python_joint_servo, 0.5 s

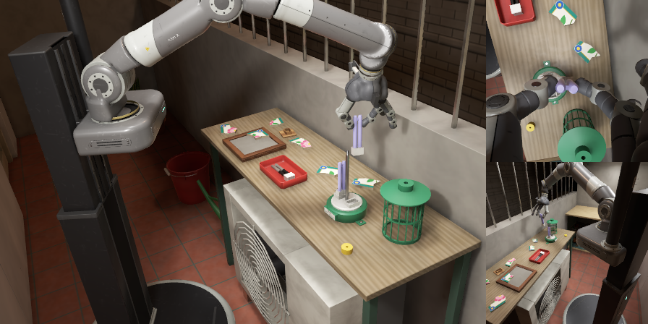R joints 3 56 2 60 -7 84 -48, 748 55 277, -9 31 -95, 97 25 -1, 20, tips 0 -23 175, 30 94 176, 0 20 177, -30 98 175. Torso joints 906. Base. Camera 517 -1191 883, -8 86 -50, 99 4 -10
arm.servo_j([0.061, 0.977, 0.034, 1.047, -0.124, 1.473, -0.835])
arm.gripper.move(0.020)
arm.move_thumb(0.000, -0.023, 0.175)
arm.move_index(0.030, 0.094, 0.176)
arm.move_middle(0.000, 0.020, 0.177)
arm.move_ring(-0.030, 0.098, 0.175)
torso.move(0.906)
base.move(0.000, 0.000, 0.000)

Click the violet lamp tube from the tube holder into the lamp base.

arm.servo_j([0.202, 1.119, 0.076, 0.961, -0.204, 1.540, -1.179])
arm.gripper.move(0.005)
arm.move_thumb(0.000, -0.002, 0.166)
arm.move_middle(0.000, -0.014, 0.161)
